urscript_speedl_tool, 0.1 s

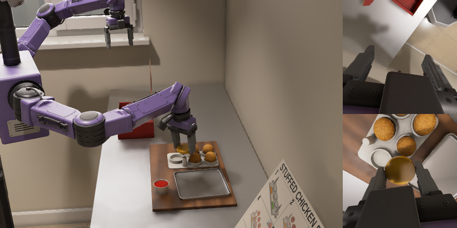R 24 788 1479, 8 99 10, 78 -1 -62, 58. L -246 553 2022, 0 100 0, -89 0 -45, 94. Base. Camera 880, -1 41 91, 100 3 0

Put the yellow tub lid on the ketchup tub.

speedl(in_tool([-0.280, 0.067, -0.033, -0.01, 0.02, 0.15]), a=5) # right
rq_move(105) # right
speedl(in_tool([0.000, 0.000, 0.000, 0.00, 0.00, 0.00]), a=5) # left
rq_move(0) # left
set_base([0.000, 0.000, 0.00])
